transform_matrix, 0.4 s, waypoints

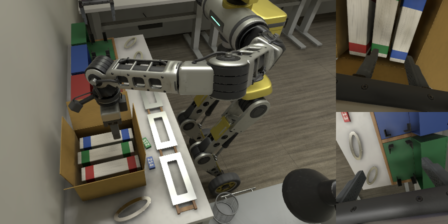R 513 -313 217, 0 0 -100, 100 -1 0, 110. L 531 261 152, 0 1 -100, -3 -100 -1, 52. Base. Camera 505 737 711, -19 -65 -74, -96 28 0
right matrix: 0.014 1.000 0.001 0.513 1.000 -0.014 0.001 -0.313 0.001 0.001 -1.000 0.217; gripper: 0.110
left matrix: 1.000 -0.031 0.002 0.531 -0.031 -0.999 0.006 0.261 0.002 -0.006 -1.000 0.152; gripper: 0.052
base: 0.000 0.000 0.000

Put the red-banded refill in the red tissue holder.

left matrix: 1.000 -0.015 -0.002 0.533 -0.015 -1.000 -0.004 0.339 -0.002 0.004 -1.000 0.144
